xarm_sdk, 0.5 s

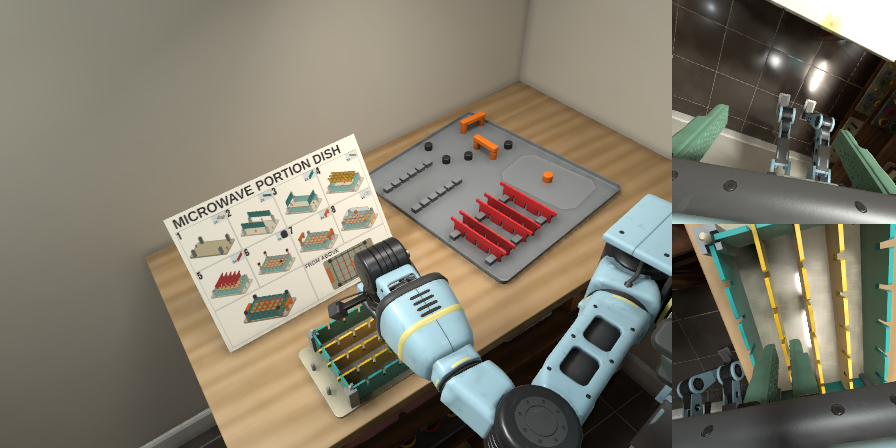R 362 -508 74, 1 0 -100, -17 -99 0, 13. L 387 193 247, 0 0 -100, 0 -100 0, 110. Base. Camera 695 -97 905, -39 -60 -70, -76 64 -13
right.set_servo_cartesian([361.8, -507.9, 74.2, 179.9, -0.5, -9.5])
right.set_gripper_position(104)
left.set_servo_cartesian([386.9, 192.9, 247.4, 179.9, 0.1, 0.0])
left.set_gripper_position(850)
base.move(0.0, 0.0, 0.0)

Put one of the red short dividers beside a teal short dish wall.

right.set_servo_cartesian([250.7, -525.8, 98.9, 180.0, -0.5, -33.9])
left.set_servo_cartesian([386.7, 192.9, 247.5, 179.9, 0.0, 0.0])
base.move(0.2, 0.0, 0.0)
